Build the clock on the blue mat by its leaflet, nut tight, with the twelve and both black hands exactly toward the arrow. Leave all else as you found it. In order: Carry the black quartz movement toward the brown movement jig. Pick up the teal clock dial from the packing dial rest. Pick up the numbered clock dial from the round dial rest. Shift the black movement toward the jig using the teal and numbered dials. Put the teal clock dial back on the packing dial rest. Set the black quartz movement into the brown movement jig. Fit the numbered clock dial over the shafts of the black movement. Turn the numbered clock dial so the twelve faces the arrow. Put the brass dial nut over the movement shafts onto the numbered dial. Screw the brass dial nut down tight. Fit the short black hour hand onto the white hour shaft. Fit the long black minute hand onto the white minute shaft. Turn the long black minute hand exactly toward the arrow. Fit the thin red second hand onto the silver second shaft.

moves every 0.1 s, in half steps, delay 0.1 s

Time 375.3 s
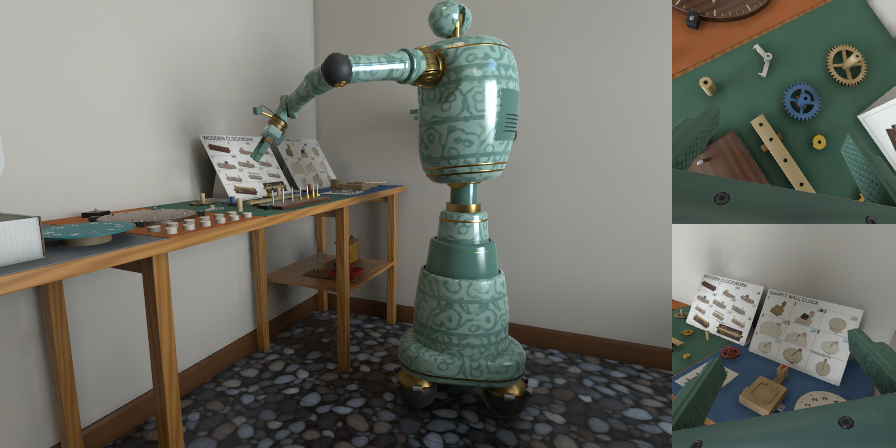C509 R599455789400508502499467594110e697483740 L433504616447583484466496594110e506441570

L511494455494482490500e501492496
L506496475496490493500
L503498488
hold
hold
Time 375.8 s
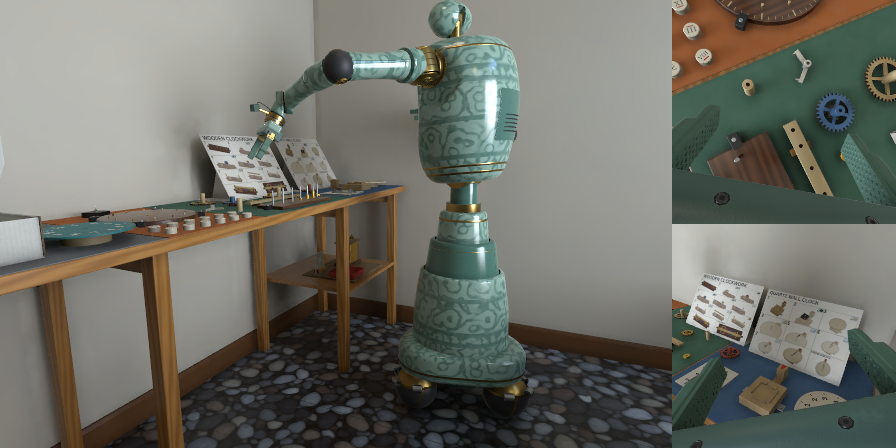C509 R599455789400508502499467594110e697483740 L434504611452585478460500591110e507439569

hold
B500501500
B499503499
B497506497
B496510495
B496513494
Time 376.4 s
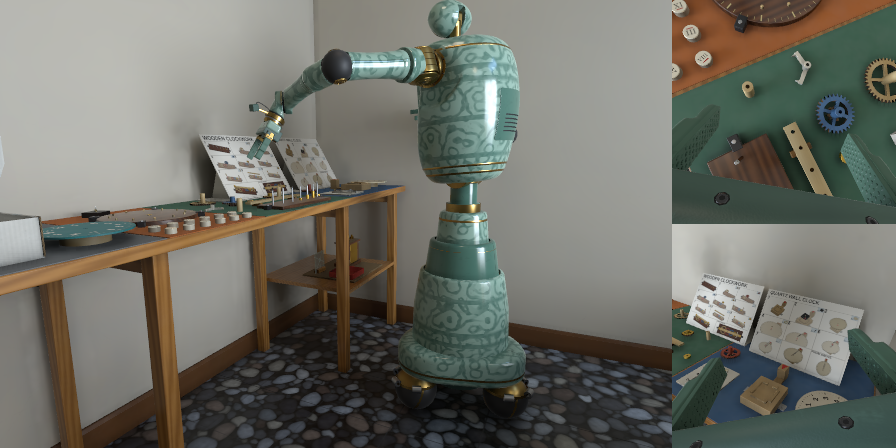C509 R599456787400508502500467594110e697483736 L433504610451585479460500592110e505439567

B495515494
B494518493
B492521491
B491524489
B491526488
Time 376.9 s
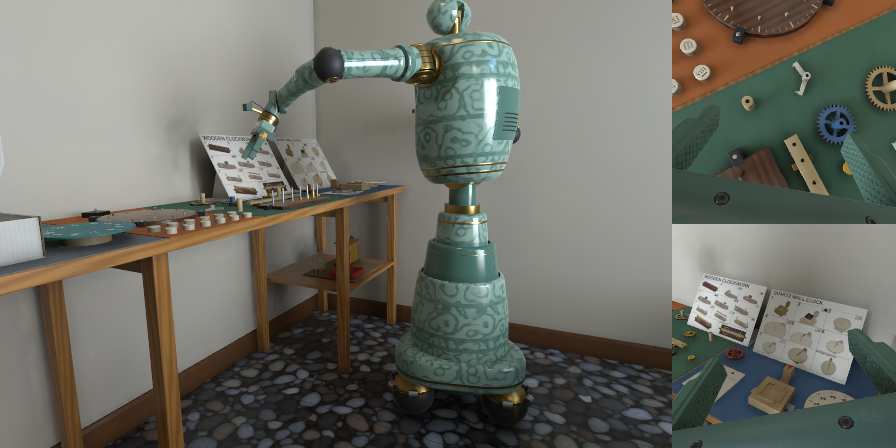C509 R599455776400508506503467594110e696483724 L427504605451585480464500593110e499439561

B490528488
B489531487
B489534486
B488536484
B487537484
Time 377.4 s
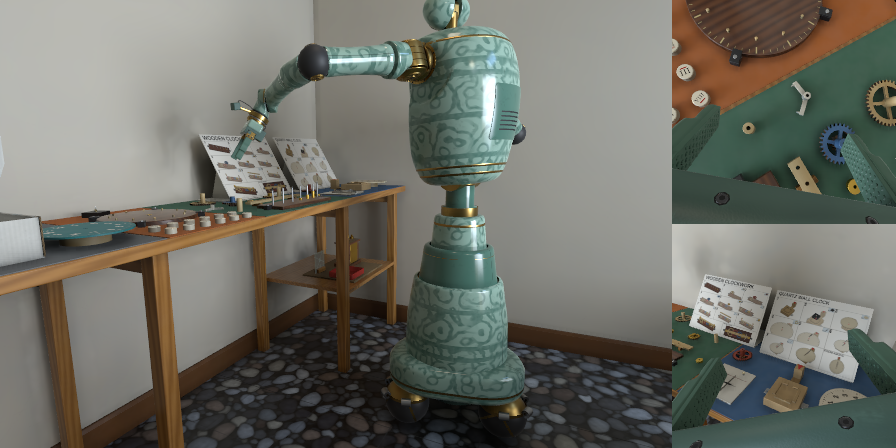C509 R599455762401508511508467594110e693483703 L419504599450585483468500595110e487439551

B486539483
B486541482
B485543481
B485545481
B484546480
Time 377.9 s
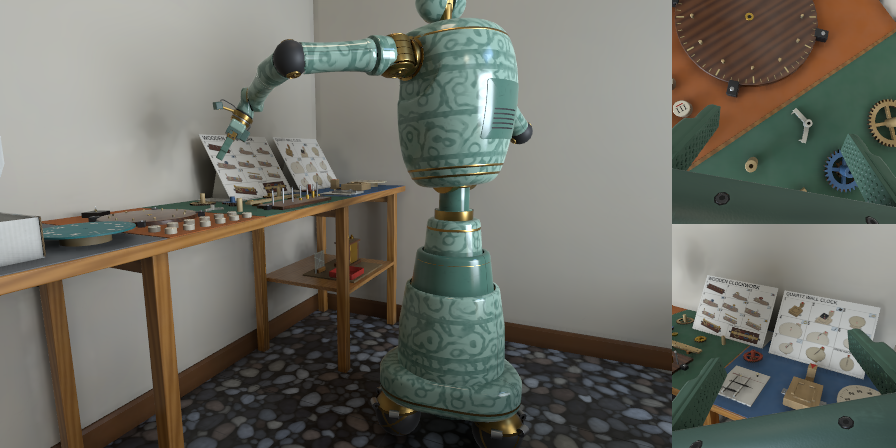C509 R598455741402508517514467593110e687483677 L407504591449585486475500597110e472439538

B484547479
B484549479
B483550479
B483550479
B483550478
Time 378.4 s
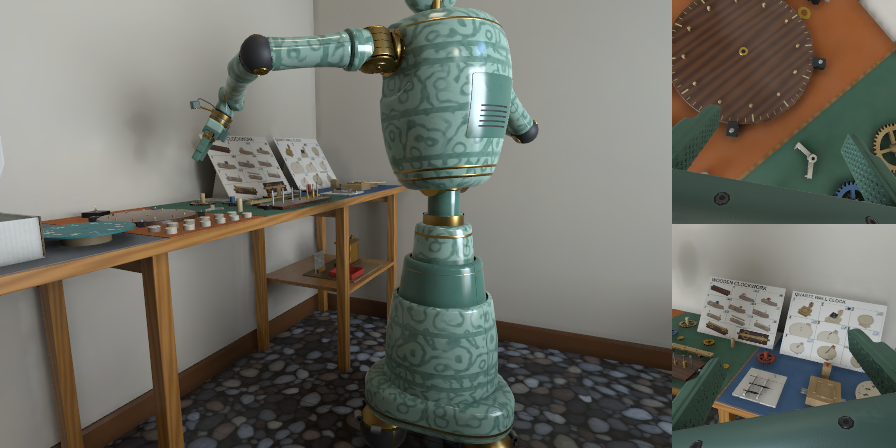C509 R594455717404508525521467592110e678483646 L392504583448585490482500598110e452439525

B483550478
B483550478
B483551478
B482551478
B482550479
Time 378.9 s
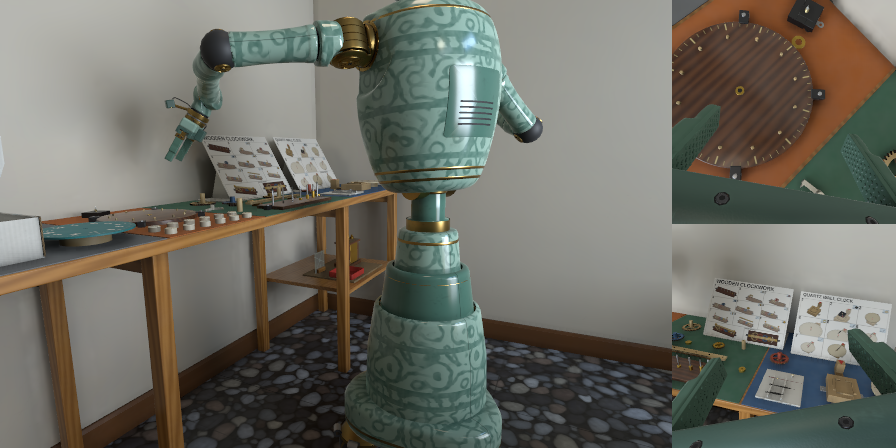C509 R588455693406508533529467590110e667483615 L376504576447585495491500600110e431439513

B483549479
B484549479
B484549479
B484548479
B484546480
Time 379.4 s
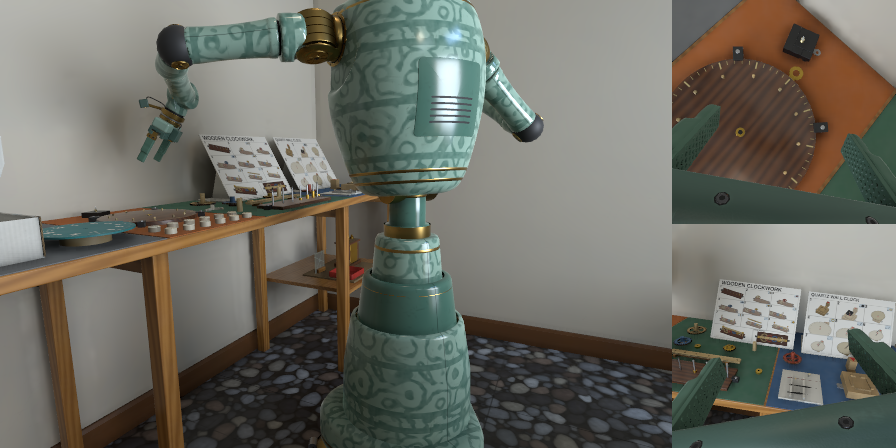C509 R580455668409508541537467587110e653483586 L358504570447585499499500600110e410439503

B485544481
B485543482
B486541482
B486539483
B487537484
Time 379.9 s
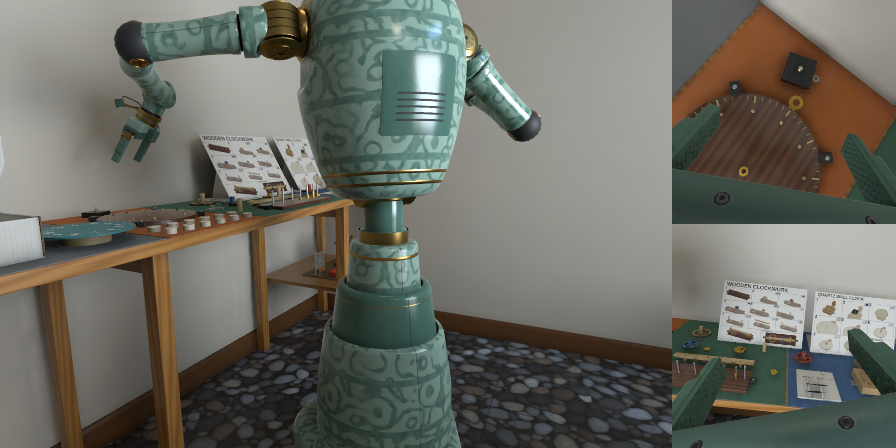C509 R573455649412508547542467584110e639483562 L345504566447585503506500600110e391439496

B488536484
B489534485
B489531487
B490528488
B491526489
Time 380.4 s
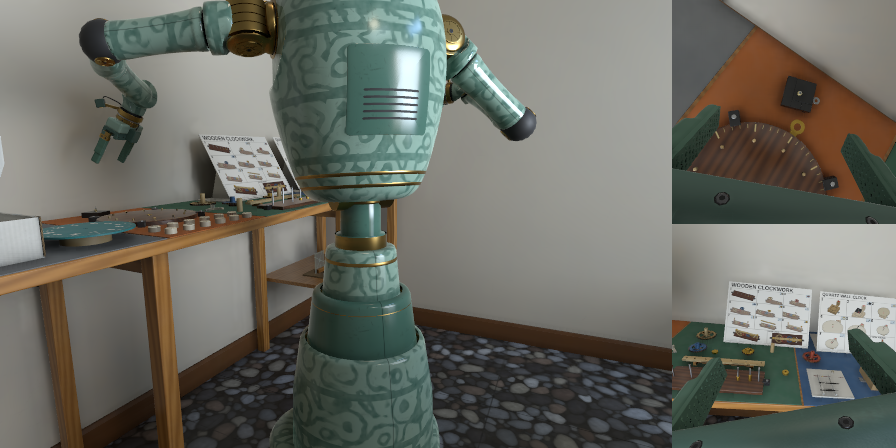C509 R566455636415508551546467582110e627483544 L335504564447585506511500599110e377439491

B492523490
B493520491
B493518492
B494515493
B496512495
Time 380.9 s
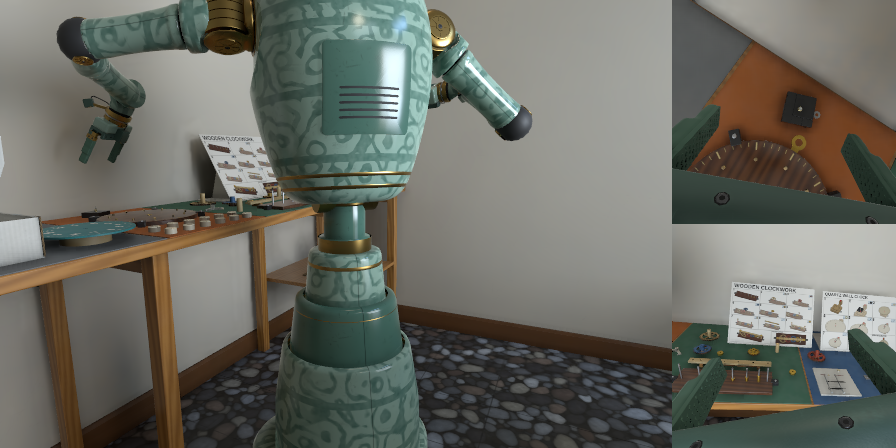C509 R562455627416508554549467581110e620483533 L328504563448585507514500599110e367439489

B497509496
B498507497
hold
hold
hold
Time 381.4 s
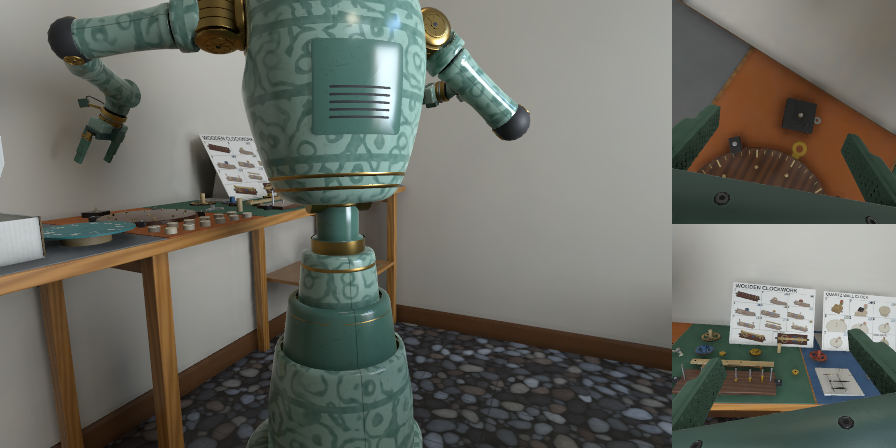C509 R560455625417508555550467580110e617483530 L326504563448585508515500599110e365439489

hold
hold
hold
R488522505508500494460 L498514508500500500462
R477548511516500485460 L496530516
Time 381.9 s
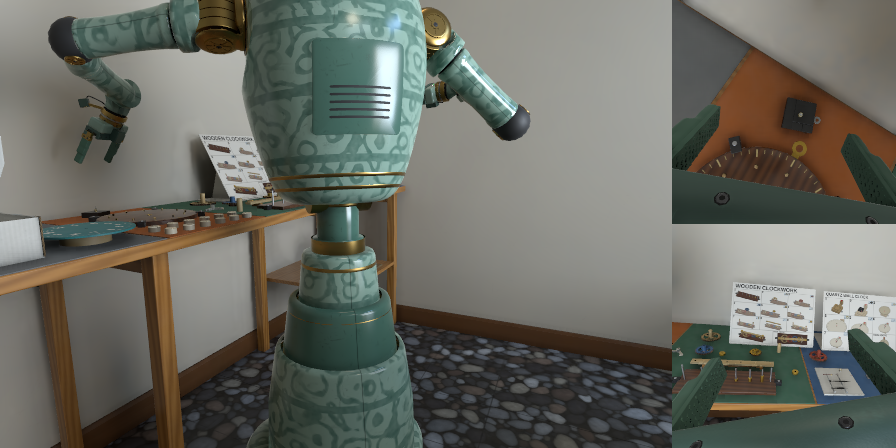C509 R560457625417508555549464579092e617484530 L326505563448585508515500599102e365440489

R468566513521500481462 L492550523
R460576511524502477500 L489560528
R454580503525502475500 L488566530
R450578494525502473500 L485568527
R449574483527502474500 L482566524
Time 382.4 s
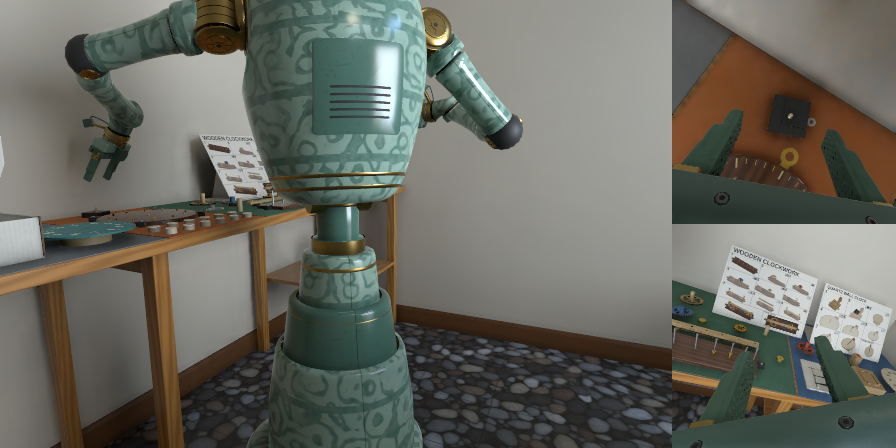C509 R548478627420513558539438568054e611490528 L323521571448585507515500599072e367447501

R446570476527502476500 L478562521502502500500
R444566467525500475500 L478554515
R444562461525500475500 L478542507
R445558455527502476500e470522455 L483530504
R446554453527502476500e467520452 L487520501
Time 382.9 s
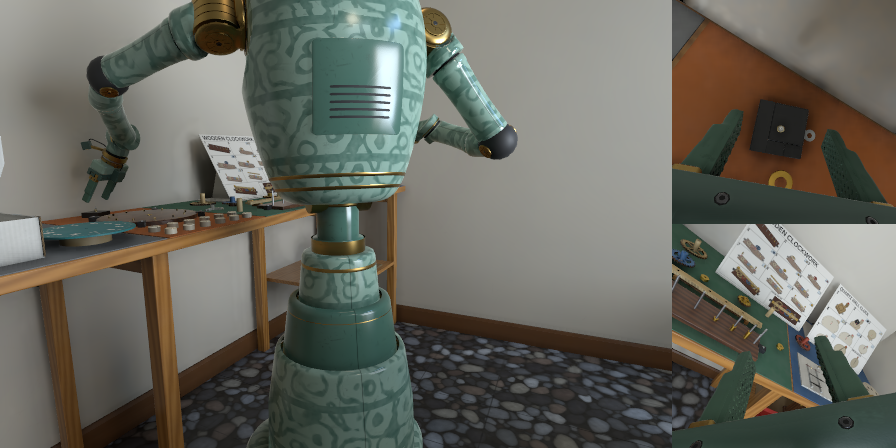C509 R533496618424516562522416549054e604496517 L317534574448585508515500599072e372455510

R445550449525502475500e467516452 L494510500
R443548447525502475500e467514450
R444546445525502475500e463514450 L500500500
R446544445525500475500e461510449
R449542448525500475500
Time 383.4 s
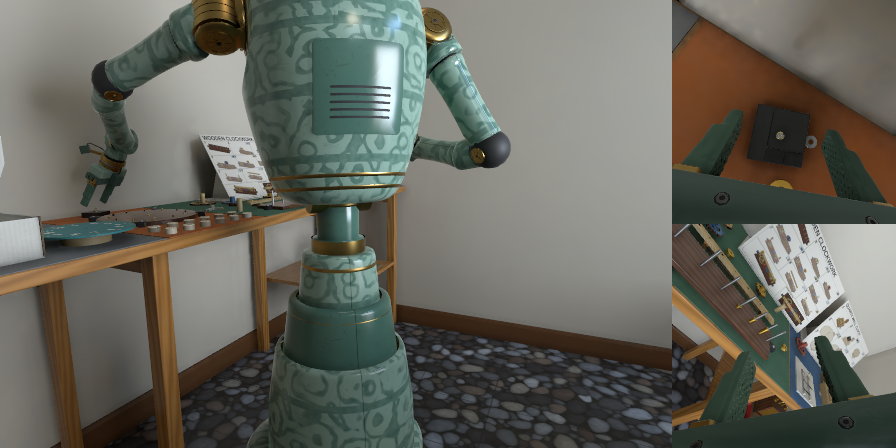C509 R518509604428518567501404526054e594500504 L316536575448585508515500599072e372456511

R454538451522502479500
R464530462517500484500
R475520475511500488500
R486512488
hold
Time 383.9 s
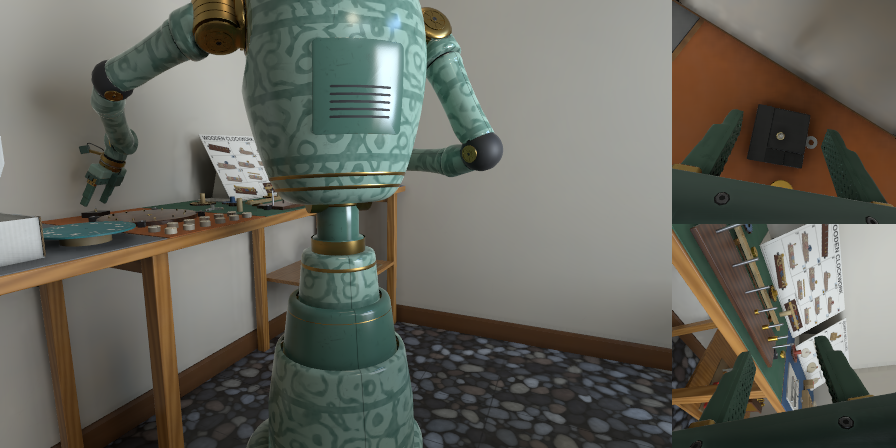C509 R509516595431517570488402512054e587501496 L316536575448585508515500599072e373456511

R500500498500500500500
hold
L500500500
L502508499
L504518499
L502522499
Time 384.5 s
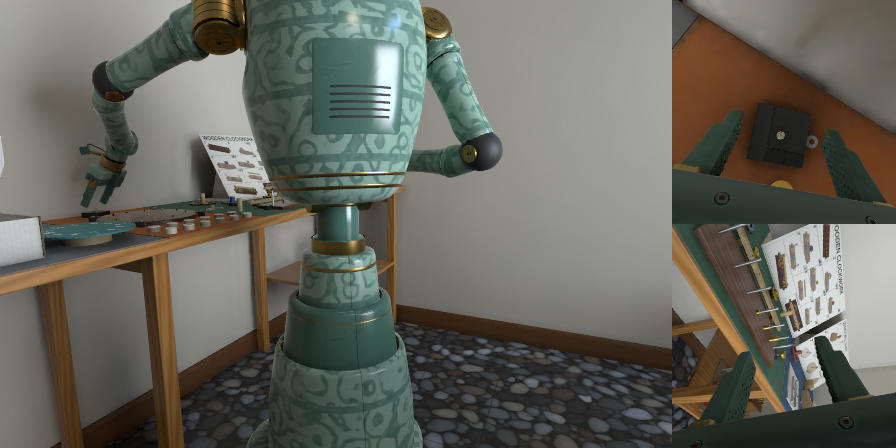C509 R509516595431517570488402512054e587501496 L317538574448585508515500599072e373457512

L500522498
L500518500
L500514500
L500510500500498500500
L500506500
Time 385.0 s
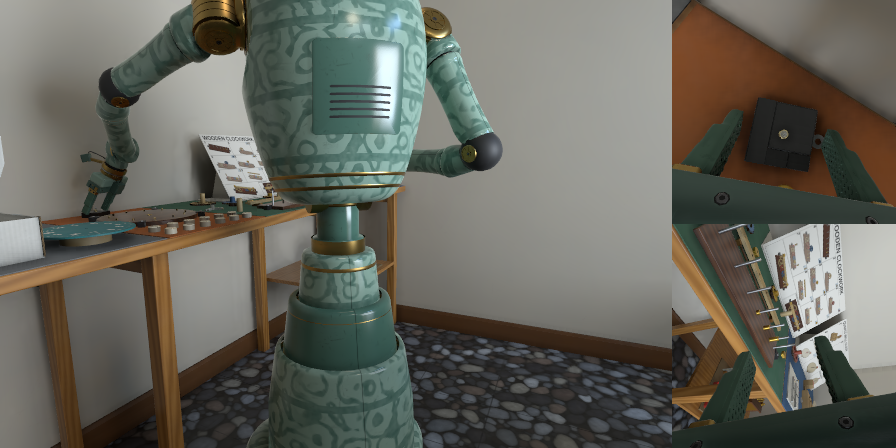C509 R509516595431517570488402512054e587501496 L317543575448585508515500599072e375460514

hold
L500500498
L500500498500500502478
hold
hold
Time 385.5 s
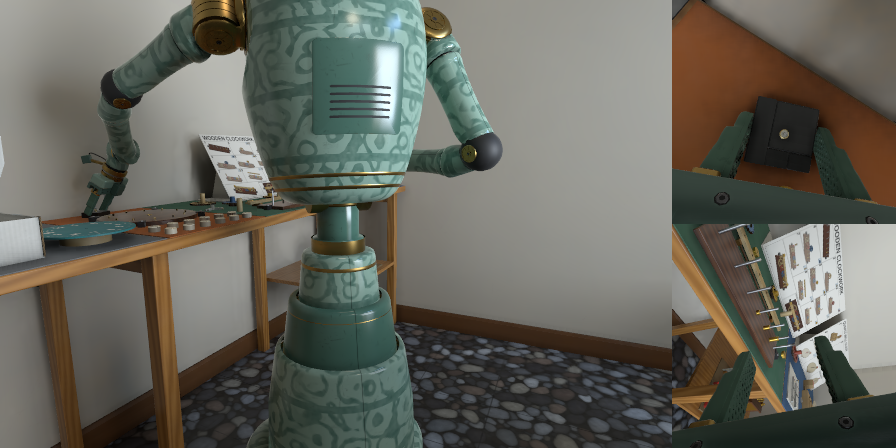C509 R509516595431517570488402512054e587501496 L317543574447585508514500599055e375460514

hold
L500500500500500500494
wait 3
L500496500
L500482500
L500464500
L502440499500494498500
L502420499501488496500
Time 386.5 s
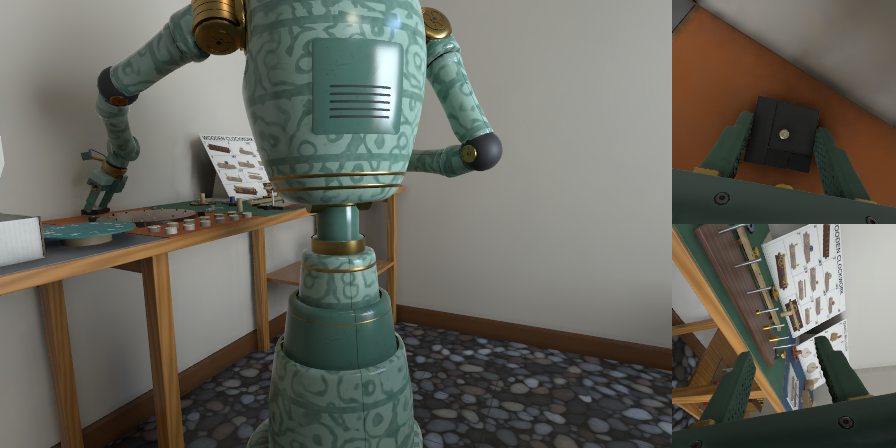C509 R509516595431517570488402512054e587501496 L317538574447585507514500599055e373456511

L515408500501484496500e478450480
L530408503499482496500
L558424508499480496500
L583446515499480496500
L597470516499480496500
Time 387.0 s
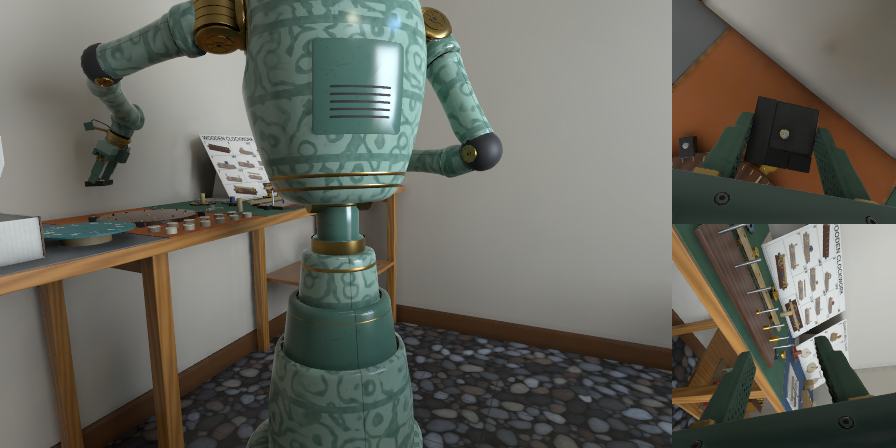C509 R509516595431517570488402512054e587501496 L328515576450586499497499600055e369446508

L605488518499480496500
L607498519499480496500
L607502519499480498500e515498541
L609502517499480498500
L609500517499480498500
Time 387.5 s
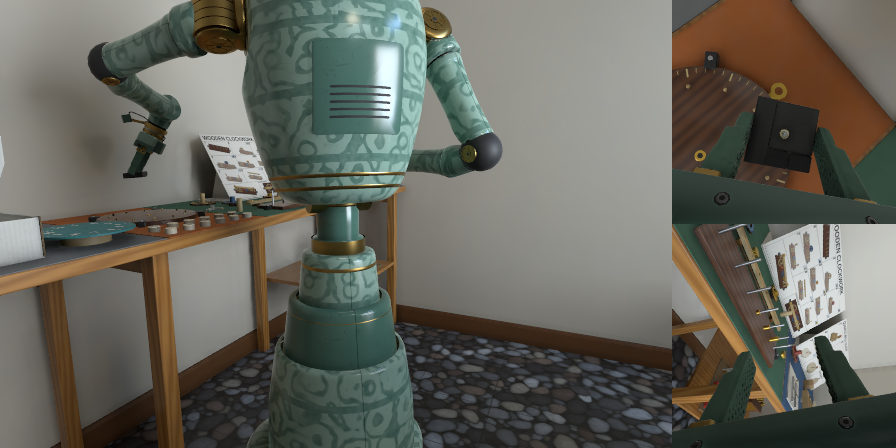C509 R509516595431517570488402512054e587501496 L353514580452587491481499598055e372446516

L609500517499478498500
L609500519498478500500
L607500519498480500500
L607502519498480500500
L607500519500480500500
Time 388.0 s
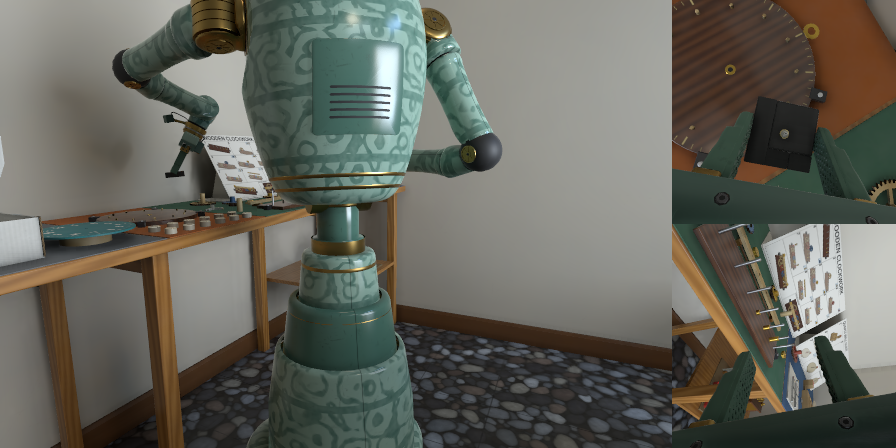C509 R509516595431517570488402512054e587501496 L385514585456587481461500592055e381446532

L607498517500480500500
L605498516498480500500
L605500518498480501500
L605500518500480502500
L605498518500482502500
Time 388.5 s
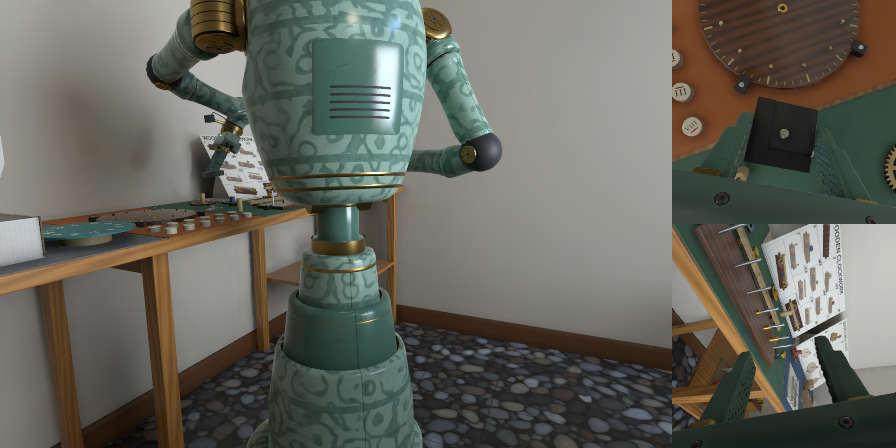C509 R509516595431517570488402512054e587501496 L413514590459587472445500583055e397444548

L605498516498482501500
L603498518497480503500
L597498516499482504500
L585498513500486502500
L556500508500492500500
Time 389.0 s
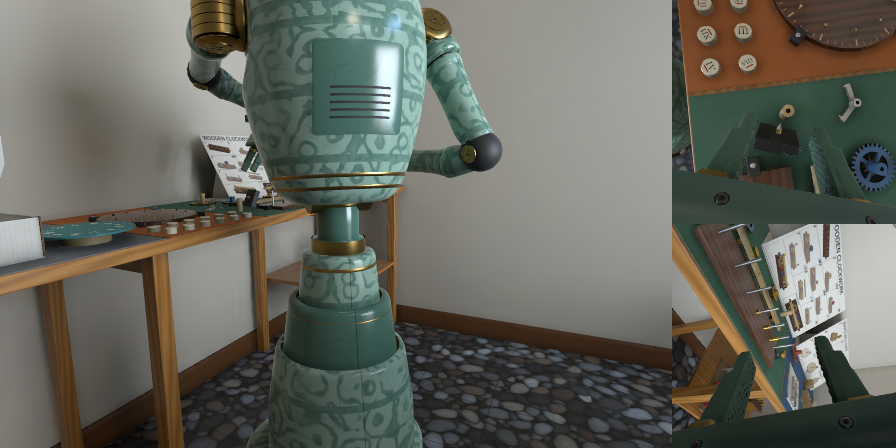C509 R509516595431517570488402512054e587501496 L438513594461585464433500574049e419443560

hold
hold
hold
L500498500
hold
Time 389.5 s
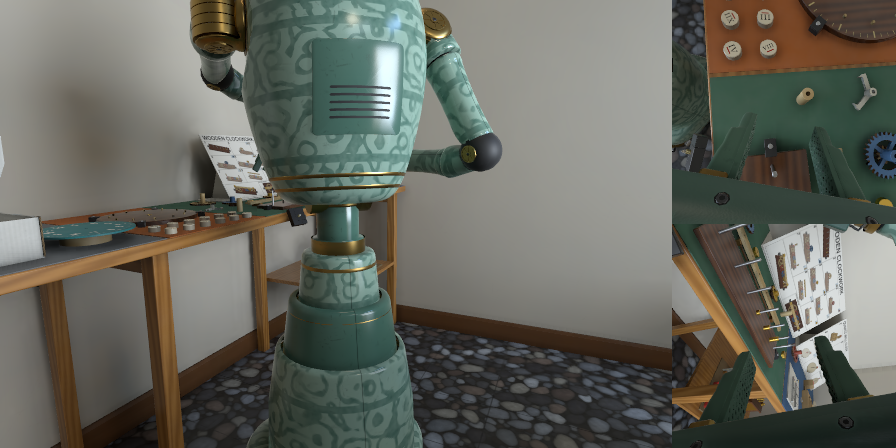C509 R509516595431517570488402512054e587501496 L442513595462585463431500572049e421444561

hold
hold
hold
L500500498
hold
